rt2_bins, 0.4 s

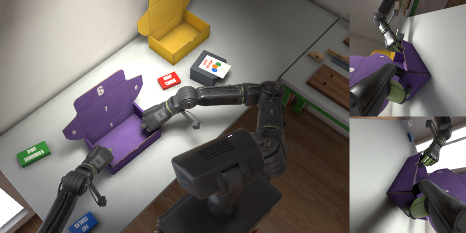R 474 -126 36, 52 3 -85, 0 100 4, 3, tips 13 34 124, 24 52 123, 6 53 123, -11 44 56, -22 42 51. L 469 103 46, 52 -11 -85, -3 99 -14, 4, tips 13 -41 120, 23 -60 124, 7 -60 124, -11 -42 56, -22 -42 51. Base. Camera -112 264 1234, 39 -35 -85, -66 -75 0

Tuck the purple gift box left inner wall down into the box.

0 128 128 128 128 128 128 254 128 128 128 128 128 128 128 128 128 128 128 128 128 128 128 128 128 123 127 128 129 255 128 128 128 128 128 128 128 128 128 128 128 128 128 128 128 128 128 128
